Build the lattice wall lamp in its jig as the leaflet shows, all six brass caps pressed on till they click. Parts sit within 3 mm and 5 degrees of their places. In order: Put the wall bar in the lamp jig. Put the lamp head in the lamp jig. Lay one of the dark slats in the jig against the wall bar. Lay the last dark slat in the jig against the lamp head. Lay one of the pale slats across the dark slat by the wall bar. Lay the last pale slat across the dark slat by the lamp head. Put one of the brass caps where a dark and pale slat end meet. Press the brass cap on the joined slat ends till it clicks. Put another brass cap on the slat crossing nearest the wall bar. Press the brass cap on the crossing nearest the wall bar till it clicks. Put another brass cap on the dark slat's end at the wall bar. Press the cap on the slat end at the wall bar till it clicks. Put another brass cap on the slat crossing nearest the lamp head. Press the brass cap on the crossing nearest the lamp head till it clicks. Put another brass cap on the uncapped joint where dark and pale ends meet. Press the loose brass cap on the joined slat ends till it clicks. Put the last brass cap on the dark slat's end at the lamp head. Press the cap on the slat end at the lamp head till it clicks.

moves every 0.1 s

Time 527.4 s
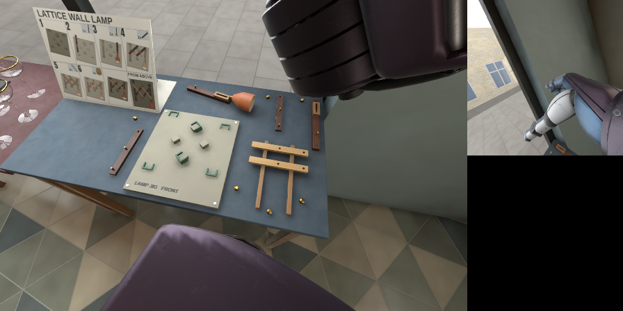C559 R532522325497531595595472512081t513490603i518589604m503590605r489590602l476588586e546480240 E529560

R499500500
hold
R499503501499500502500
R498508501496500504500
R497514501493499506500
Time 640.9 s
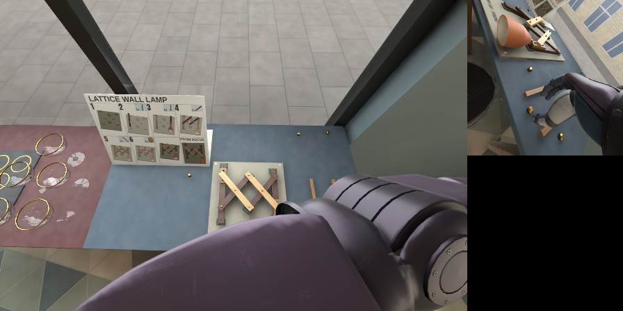C563 R585678257500600500447500585036t513515605i520564605m505564605r492534555l483533550e606574263 E478563

R499507501t500504500i500498500m500498500
R499514501t501514497i499493499m500493498r500500499l500500498
R498520501t500505499i500497499m500497499r500499500l500500499
R498521501t501515496i499492498m500492498r500500498l500500499
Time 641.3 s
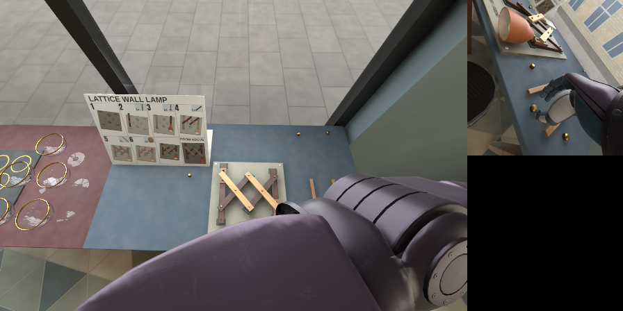C563 R585683257500600500447500585022t513524603i520559605m505559604r492534555l482533549e605578260 E478563

R498517501t500501500i500499500m500499500r499500500l500500501
R498511501t500508498i500496500m500496499r500500498l500501499
R499505500t499490503i501504502m500503502r500500501l500500501
Rt499488503
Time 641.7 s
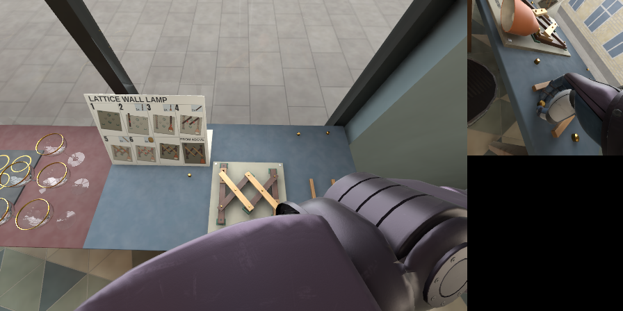C563 R585689257500600500447500585015t513528602i520556605m505556604r492534554l482533549e604582258 E478563

Rt499490502
Ri500502500
Rt500499500
Rt500510500i500493500m500489500
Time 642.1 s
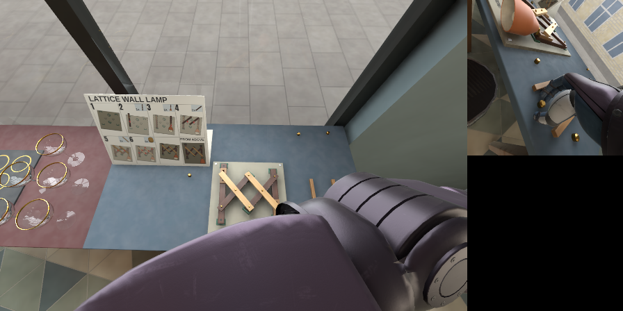C563 R585689257500600500447500585028t512519605i520559605m505559606r492534555l482533550e604582258 E478563

Rt501504500i500498500m500498500
Rt501509498i499496499m500497498r500500499l500500499
Rt501512496i499493498m500495497r500500497l500500498
Rt501513496i499492498l501500498
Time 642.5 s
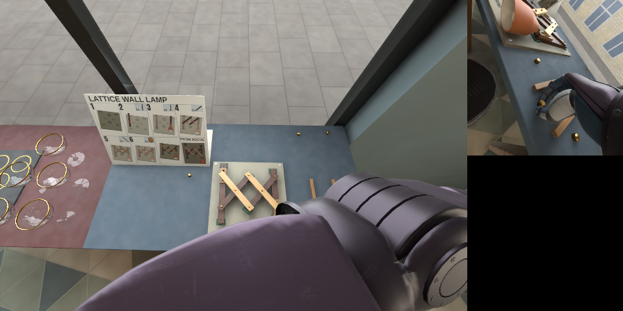C563 R585689257500600500447500585012t513529603i519553605m505553604r492534554l482533549e604582258 E478563

Rt501508498l501500498
Rr500500498l501501498
Rr500500498
Rr500500498l500500498
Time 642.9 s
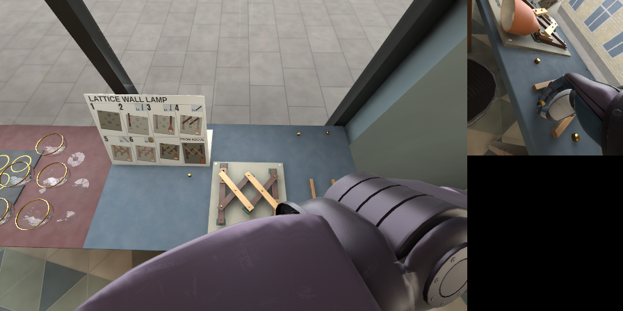C563 R585689257500600500447500585008t513531603i519551604m506551604r492534551l483533546e604582258 E478563

R499498501t500507498r500500498l500500498
R498490501
R498479501m499497499r500500498l500500498
R496463502
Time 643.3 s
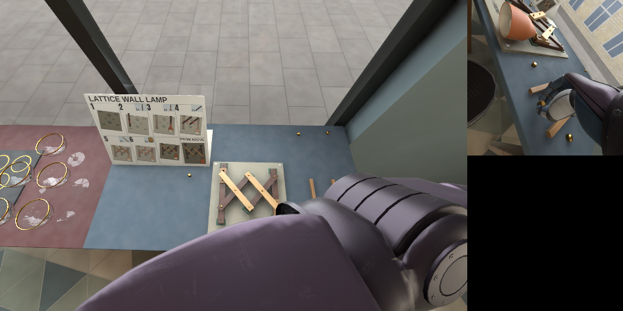C563 R584685257500600500447500585008t513531603i519551604m505551604r492534549l482533545e605579260 E478563

R490451504e506466534
R479449509500499501500m500496499r499501499l500501499e501469540
R468454514
R456469518500499500500
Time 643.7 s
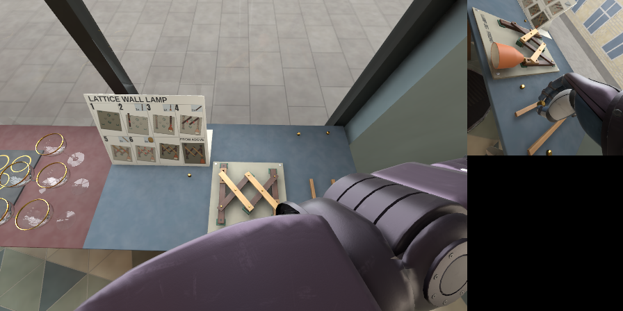C563 R577665260500600500447500585007t513531603i519551604m505551604r491535548l482534543e606565274 E478563

R447485521
R442494523t501507498i500496499r500501499l500501500
R442498523
R441499524500499501500
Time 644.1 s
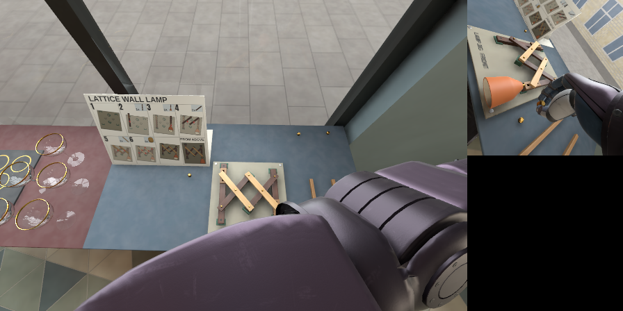C563 R552661271500600500446500584007t513531603i520551604m505551604r491535547l482535543e605568275 E478563

R441499525
R441499524500499500500
R441501524
R443505523500499500500
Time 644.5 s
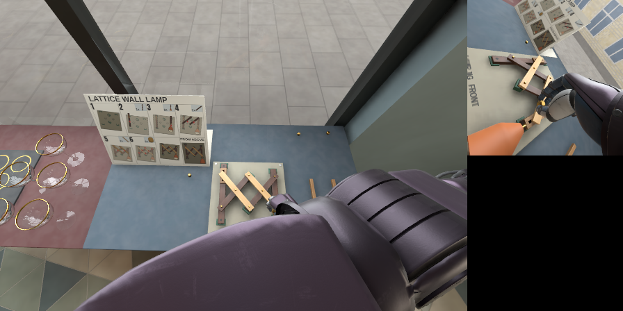C563 R530661279500600500446500584007t513531603i520551604m505551604r491536547l482535543e601584270 E478563

R446510522
R458520517500499500500
R472527511
R486526505
